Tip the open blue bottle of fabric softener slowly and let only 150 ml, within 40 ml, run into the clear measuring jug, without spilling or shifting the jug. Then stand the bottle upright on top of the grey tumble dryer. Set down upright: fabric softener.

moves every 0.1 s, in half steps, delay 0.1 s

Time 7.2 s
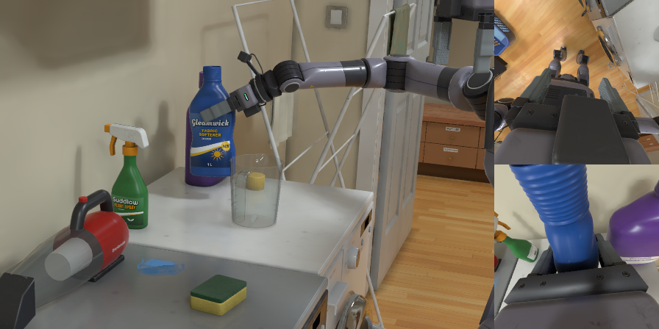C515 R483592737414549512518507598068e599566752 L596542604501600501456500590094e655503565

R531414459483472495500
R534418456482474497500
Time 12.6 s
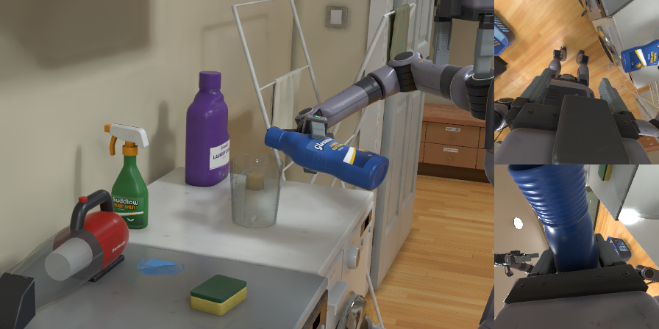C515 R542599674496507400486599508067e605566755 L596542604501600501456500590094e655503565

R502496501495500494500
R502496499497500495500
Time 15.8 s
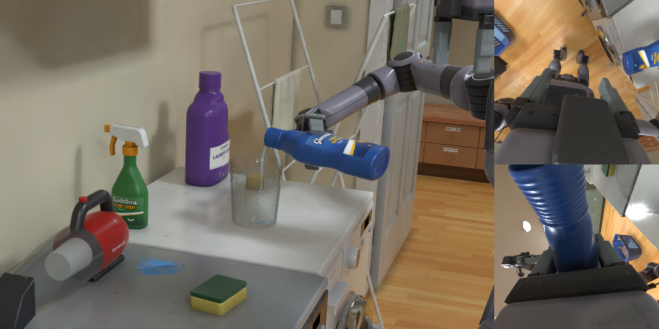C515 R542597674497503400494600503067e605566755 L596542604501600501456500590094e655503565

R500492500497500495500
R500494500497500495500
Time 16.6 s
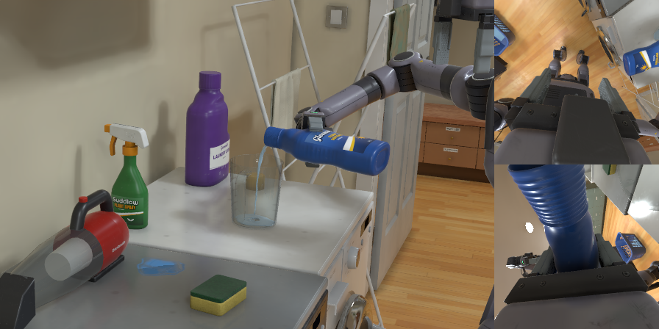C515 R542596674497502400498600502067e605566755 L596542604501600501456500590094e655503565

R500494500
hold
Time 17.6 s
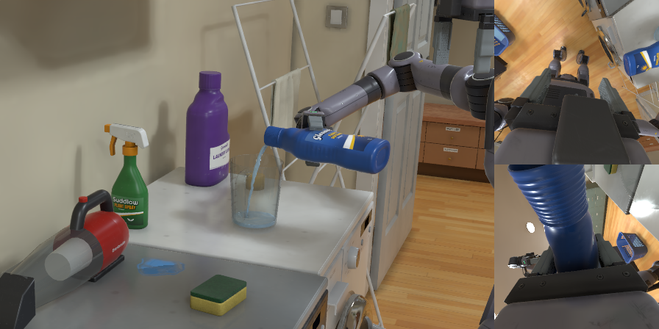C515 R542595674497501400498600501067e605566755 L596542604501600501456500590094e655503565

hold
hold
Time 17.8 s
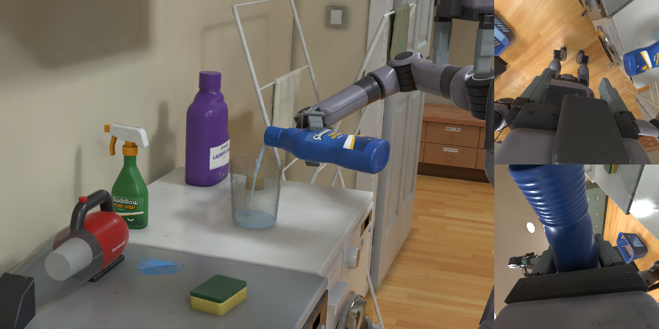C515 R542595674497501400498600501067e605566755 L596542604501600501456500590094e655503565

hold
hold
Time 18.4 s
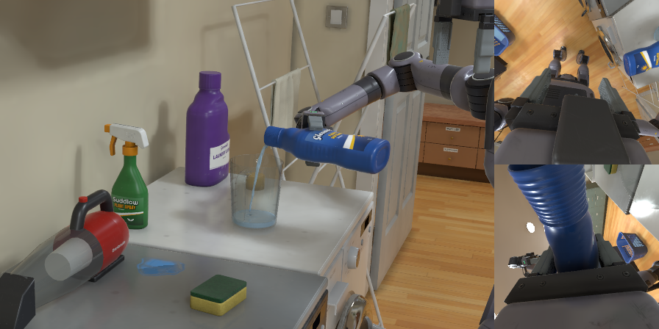C515 R542595674497501400498600501067e605566755 L596542604501600501456500590094e655503565

hold
hold
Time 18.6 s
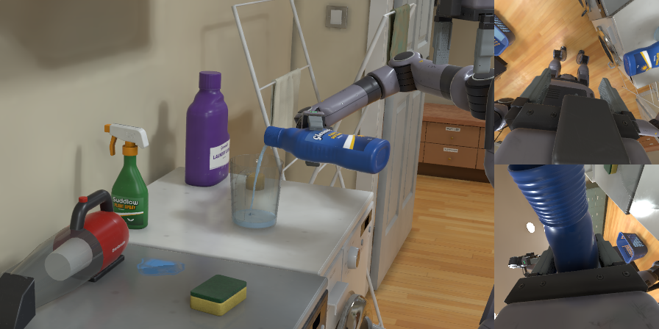C515 R542595674497501400498600501067e605566755 L596542604501600501456500590094e655503565

hold
hold
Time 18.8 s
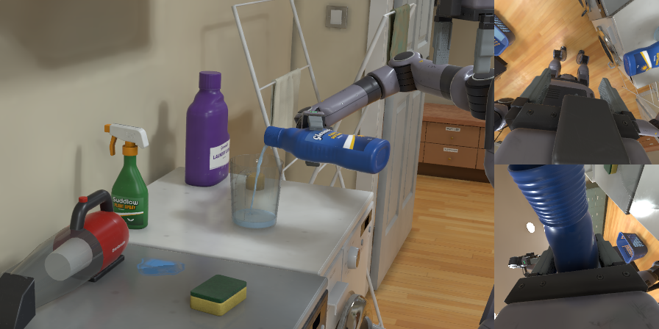C515 R542595674497501400498600501067e605566755 L596542604501600501456500590094e655503565

hold
hold
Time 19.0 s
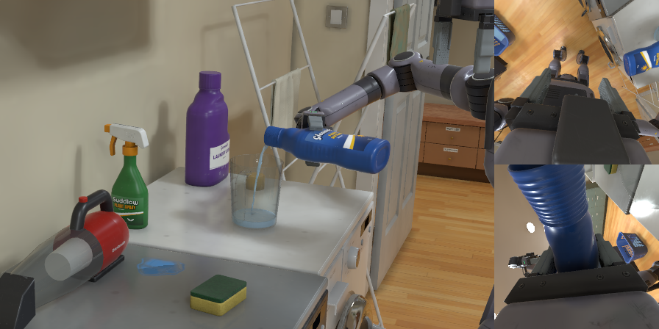C515 R542595674497501400498600501067e605566755 L596542604501600501456500590094e655503565

hold
hold
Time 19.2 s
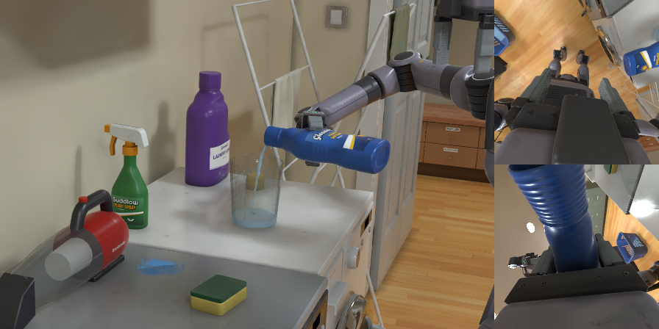C515 R542595674497501400498600501067e605566755 L596542604501600501456500590094e655503565

hold
hold
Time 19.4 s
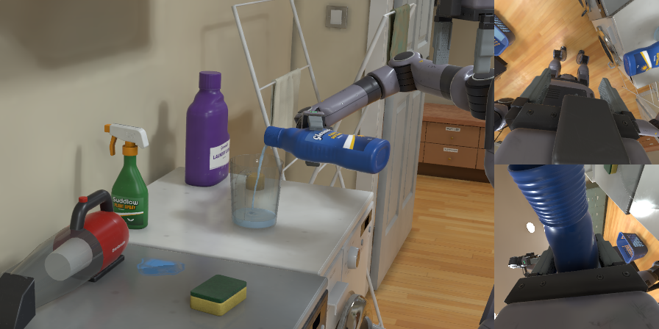C515 R542595674497501400498600501067e605566755 L596542604501600501456500590094e655503565

hold
hold
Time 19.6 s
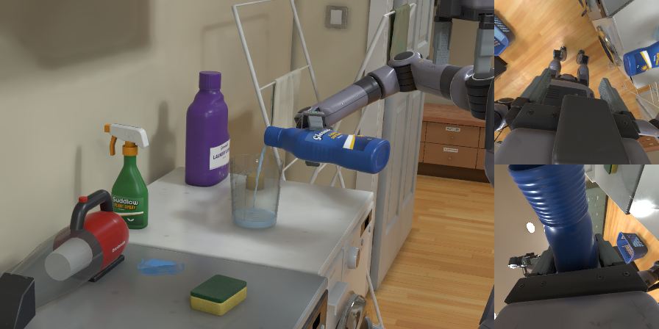C515 R542595674497501400498600501067e605566755 L596542604501600501456500590094e655503565

R500498500500500500500
R502498501503500505500
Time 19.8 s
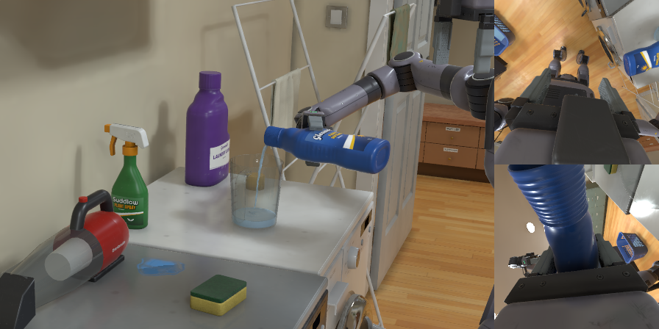C515 R542595674497501400498600501067e605566755 L596542604501600501456500590094e655503565

R502496501505500512500
R502492499508500517500
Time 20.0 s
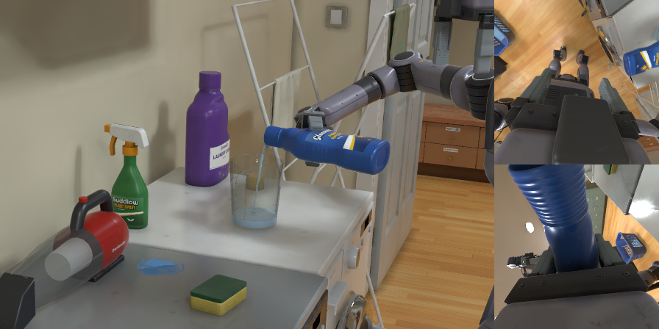C515 R542595674497503400495600503067e605566755 L596542604501600501456500590094e655503565

R501486498512500522500
R499480498515502525500
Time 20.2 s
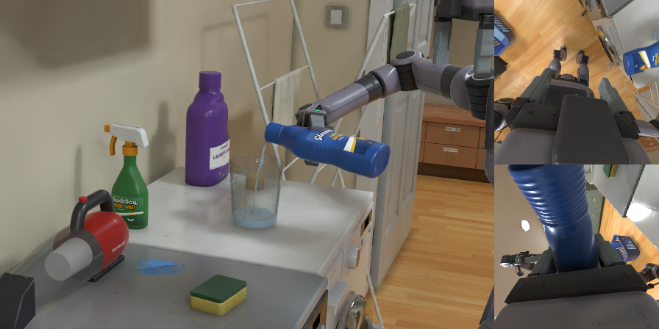C515 R543594674496506400488599507067e607565756 L596542604501600501456500590094e655503565

R493478489515502527500
R490480478515504525500
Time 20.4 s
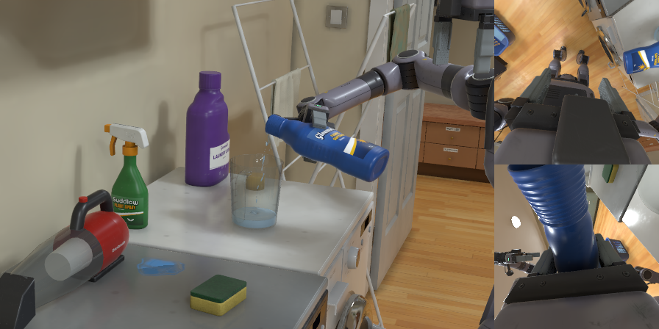C515 R542592673494512401477596513067e608565756 L596542604501600501456500590094e655503565

R485490464518506524500
R481498457520508523500
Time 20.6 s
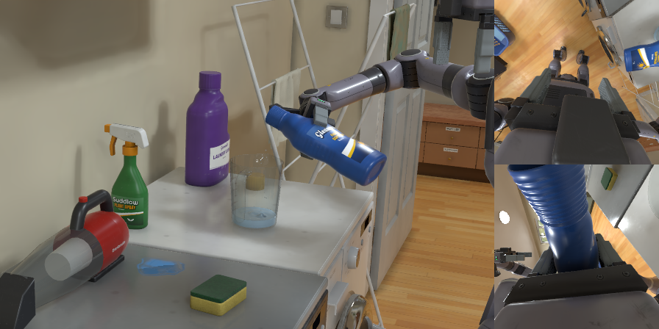C515 R541591670491518402468593520067e608564756 L596542604501600501456500590094e655503565

R479502452520508523500
R477504450519510520500
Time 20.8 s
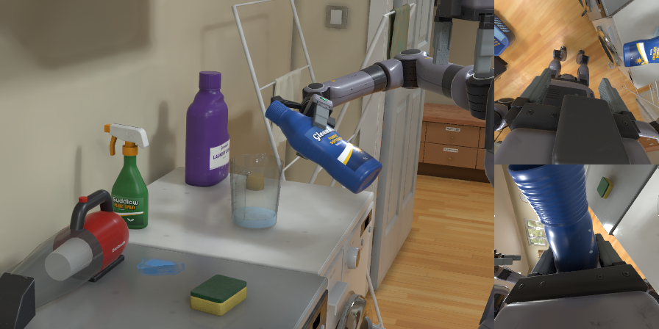C515 R540591667488524404462588527067e607565756 L596542604501600501456500590094e655503565

R478506448519510520500
R478504448518508522500
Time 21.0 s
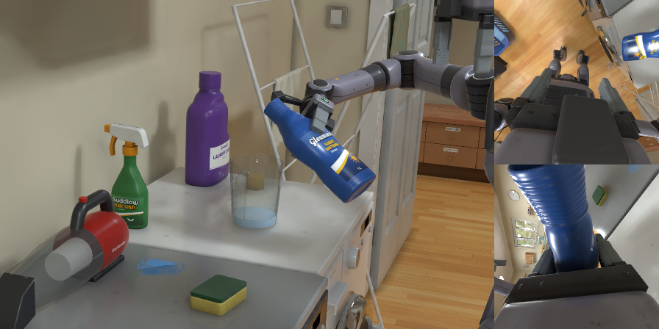C515 R536592660480531407454581537067e603566754 L596542604501600501456500590094e655503565

R478504448520508523500
R478504448520510523500
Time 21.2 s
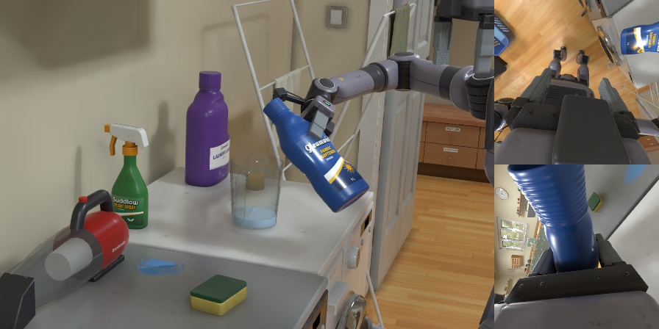C515 R534593655474536411448573545067e599567752 L596542604501600501456500590094e655503565

R478502448518510522500
R478500448518510522500
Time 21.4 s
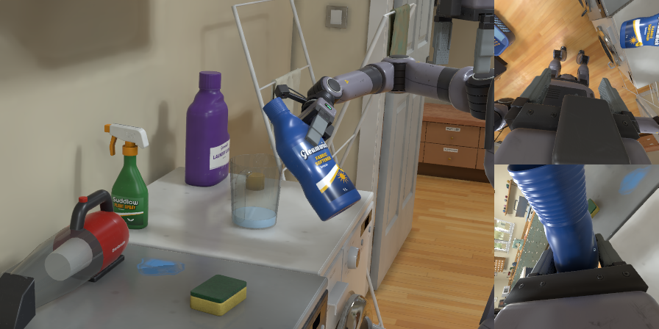C515 R532594649467541415444564553067e595569750 L596542604501600501456500590094e655503565

R478500448518510522500e451508467
R478502448520510523500e449504460
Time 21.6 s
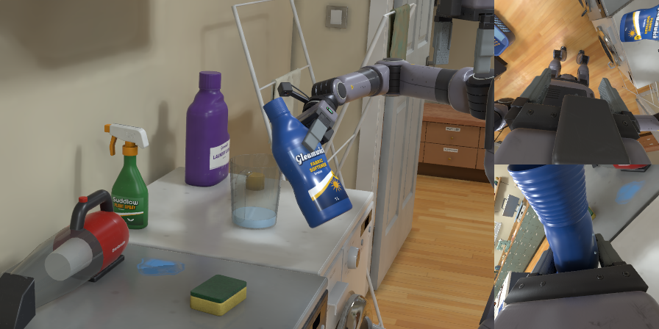C515 R529594644460544420440554559067e590570746 L596542604501600501456500590094e655503565

R478500448520508523500
R478502448520510523500
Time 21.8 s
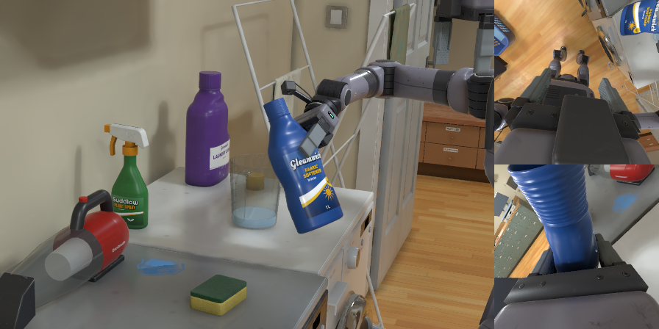C515 R527594638453546425438544565067e585570742 L596542604501600501456500590094e655503565

R475502449520510523500
R477502450520510523500
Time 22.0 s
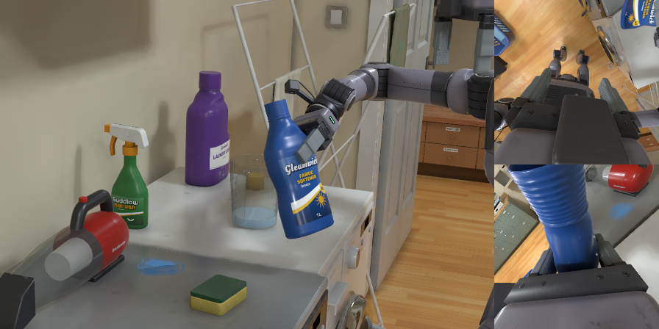C515 R524595633447547430437533570067e580572736 L596542604501600501456500590094e655503565

R477502451520510523500
R477500450520510523500
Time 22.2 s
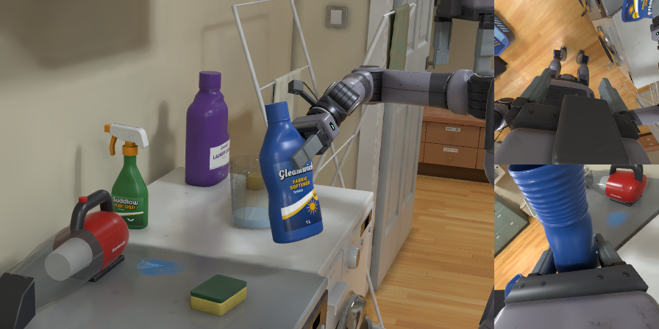C515 R521595627440547436437522575067e575573730 L596542604501600501456500590094e655503565

R477500445519510520500
R478502441516508517500
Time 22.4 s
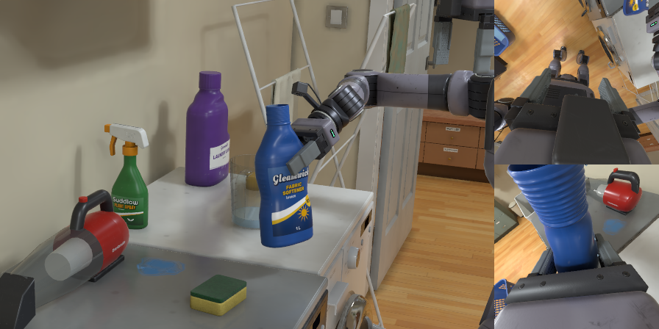C515 R519595622434547442439511578067e570574722 L596542604501600501456500590094e655503565

R478508441509504511500e469502428
R480514446505502506500
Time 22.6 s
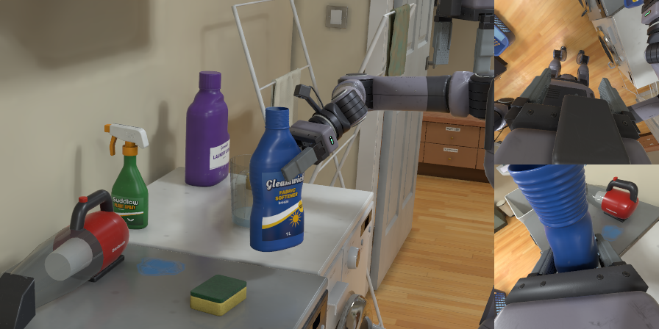C515 R516596616430546446441503580067e567575715 L596542604501600501456500590094e655503565

R485522458
R493532473502500501500
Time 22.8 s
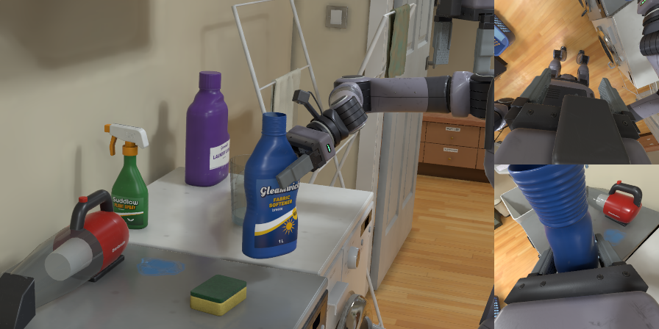C515 R514598610429545447441502581067e565576709 L596542604501600501456500590094e655503565

R497528489
R501520498
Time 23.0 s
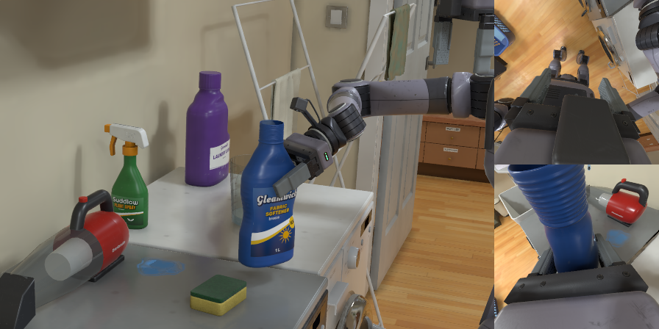C515 R513602608429546447441501581067e565578708 L596542604501600501456500590094e655503565

R500508500
hold
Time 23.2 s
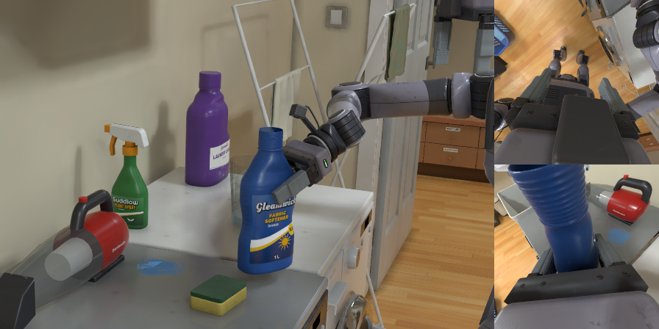C515 R513603608429546447441501581067e565578708 L596542604501600501456500590094e655503565

R500498500499500502500
hold
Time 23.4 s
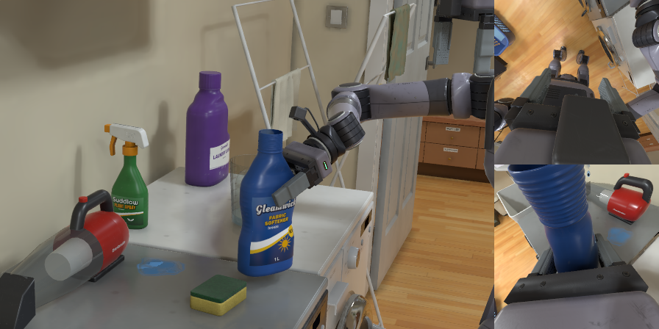C515 R513604607429546447441501581067e565579707 L596542604501600501456500590094e655503565

R501498502501500502500
hold
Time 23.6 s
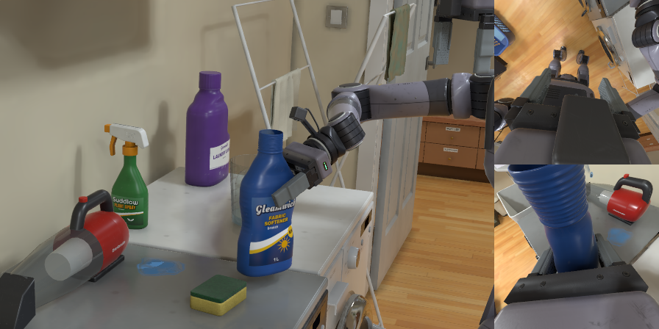C515 R513604607428545447441501581067e565579707 L596542604501600501456500590094e655503565

hold
R502508501
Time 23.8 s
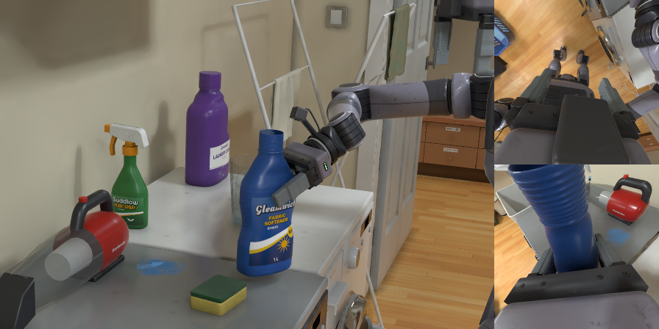C515 R513604608428545447441500581067e565579708 L596542604501600501456500590094e655503565

R502518501
R502522501
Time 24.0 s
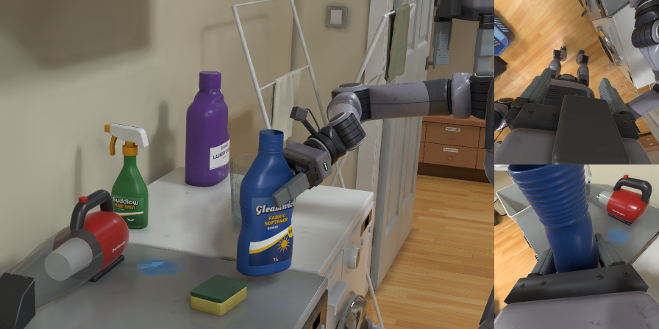C515 R513605608428545447441500581067e565580708 L596542604501600501456500590094e655503565

R500518500
R502514499
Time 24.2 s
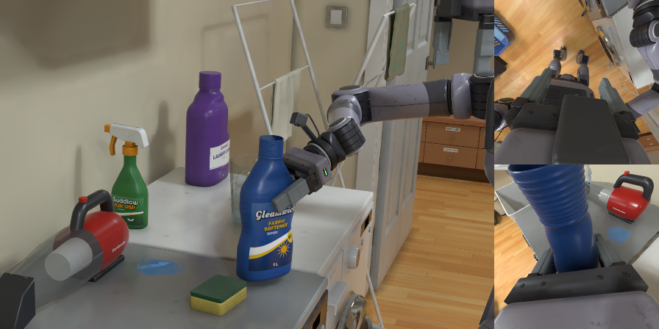C515 R513607608428545447441500581067e565581708 L596542604501600501456500590094e655503565

R502510499
hold
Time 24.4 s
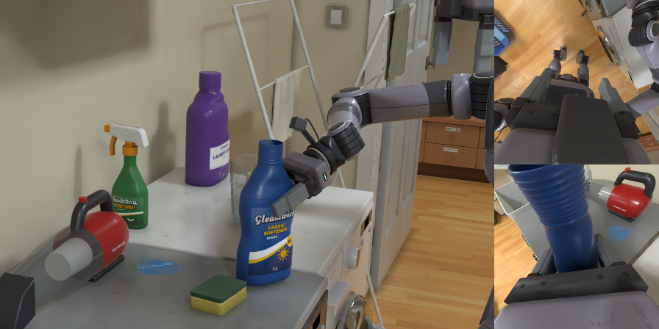C515 R513609608428545447441500581067e566582707 L596542604501600501456500590094e655503565

hold
hold
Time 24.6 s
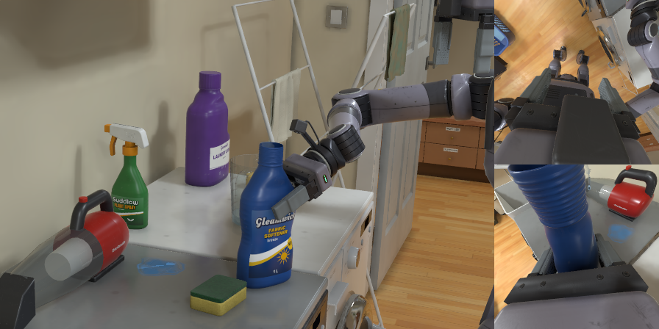C515 R513610608428545447441500581067e566582707 L596542604501600501456500590094e655503565

R500498500500500500527
hold
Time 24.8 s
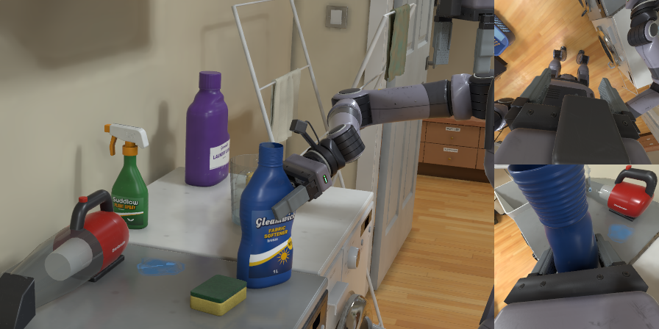C515 R513610607428545447441500581067e566582707 L596542604501600501456500590094e655503565

hold
hold
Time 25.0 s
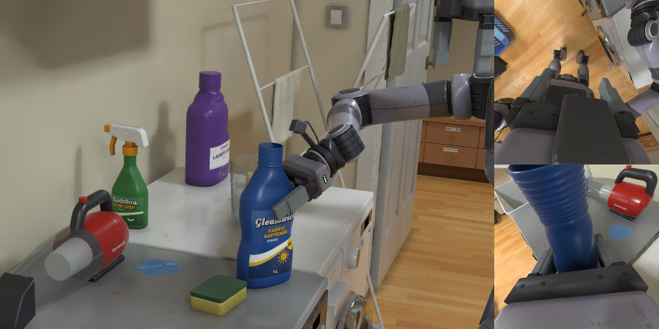C515 R513610607428545447441500581067e565582707 L596542604501600501456500590094e655503565

hold
hold
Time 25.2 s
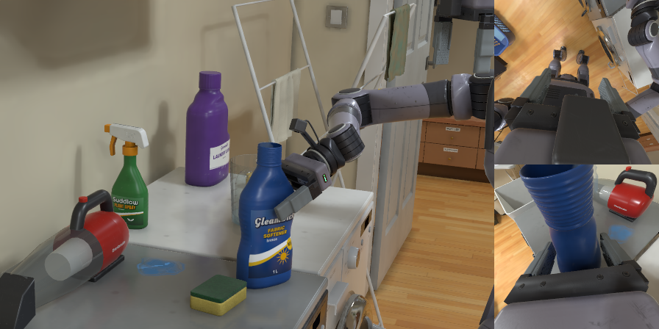C515 R513609607428545447441500581094e565582707 L596542604501600501456499590094e655503565

R501504502
R505500506
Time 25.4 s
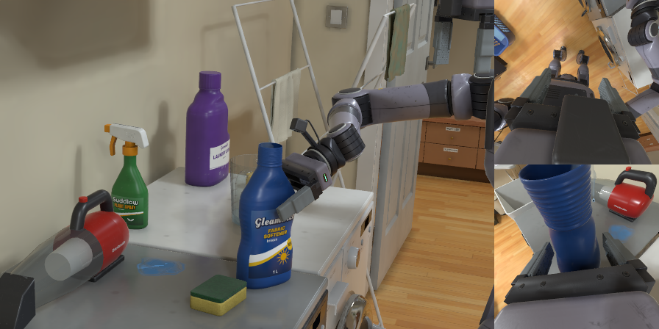C515 R513609607428545447441500581094e566582707 L596542604501600501456500590094e655503565

R512494510
R522486517
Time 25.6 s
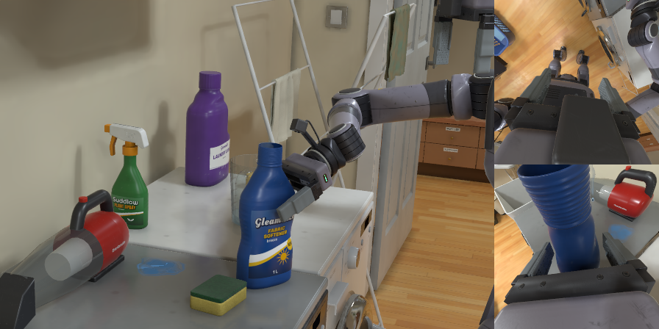C515 R514609608428545447441500581094e566582708 L596542604501600501456500590094e655503565

R534478525
R544472534e510484536
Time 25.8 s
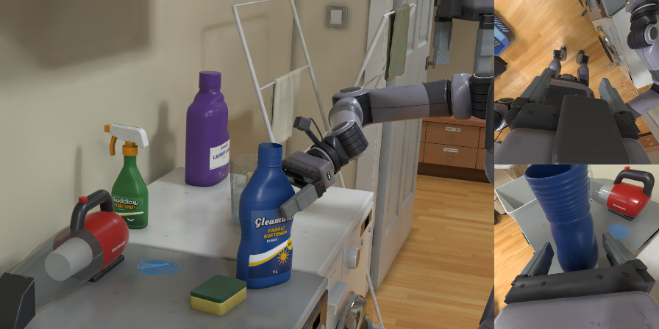C515 R517607610428545447441500581094e567581711 L596542604501600501456499590094e655503565

R551468538e512478543
R557464542e515478542
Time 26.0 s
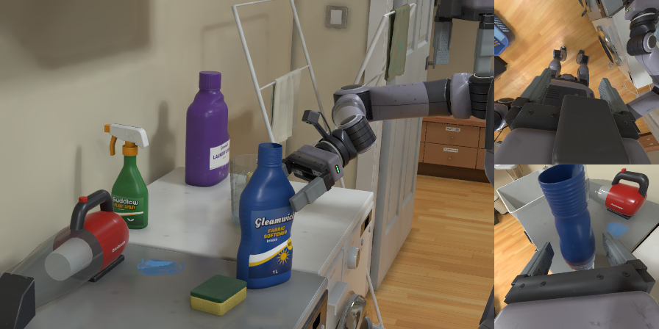C515 R522604614428545447441500581094e568579716 L596542604501600501456499590094e654503565

R558462542e517480542
R553466539e516482536
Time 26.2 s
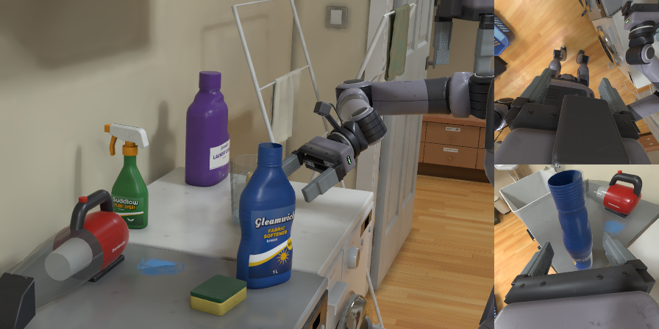C515 R527601617428545447441500581094e569578718 L596542604501600501456499590094e654503565

R546472534
R534480525
